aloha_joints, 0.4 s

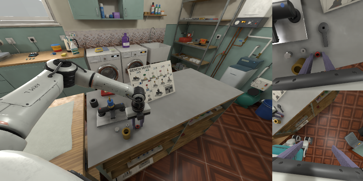R joints 10 132 23 108 -38 102 -150, 290 -332 431, 0 0 -100, 0 -100 0, 128. L joints 93 32 -115 99 -91 66 -73, 449 145 21, 0 0 -100, 64 -76 0, 39. Torso joints 372. Base. Head 22 38. Camera 150 33 554, 73 30 -61, 38 -93 0
[1.620, 0.553, -2.012, 1.723, -1.589, 1.157, -1.277, 0.31, 0.168, 2.307, 0.408, 1.892, -0.667, 1.783, -2.620, 1.00, 0.372, 0.000, 0.000, 0.000, 0.389, 0.662]

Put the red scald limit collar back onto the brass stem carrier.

[1.609, 0.548, -2.016, 1.713, -1.598, 1.149, -1.278, 0.16, 0.167, 2.307, 0.408, 1.892, -0.667, 1.783, -2.620, 1.00, 0.372, 0.000, 0.000, 0.000, 0.387, 0.662]
